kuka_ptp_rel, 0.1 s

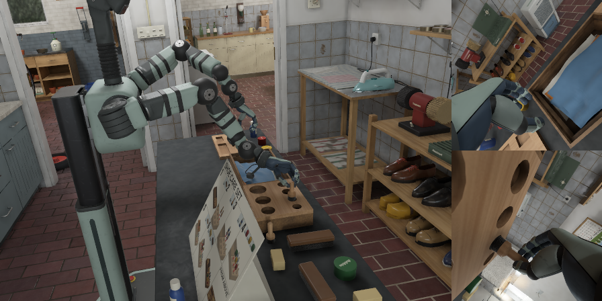R joints 104 -13 7 81 60 21 -22, 607 -295 120, 11 -90 -41, 99 14 -4, 10, tips 13 27 104, 18 49 105, 4 49 106, -10 44 102. L joints 120 22 50 94 51 -2 -20, 555 131 182, -21 1 -98, -98 4 21, 36, tips 13 -15 105, 18 -63 105, 4 -64 105, -11 -64 102. Torso joints 768. Base. Camera 227 -1350 728, 14 91 -39, 98 -19 -8

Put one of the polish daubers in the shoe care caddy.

R: PTP_REL {A1 -0.21, A2 0.00, A3 -0.05, A4 -0.19, A5 -0.01, A6 0.02, A7 0.00}
R: GRIP(0.0)
L: GRIP(36.3)
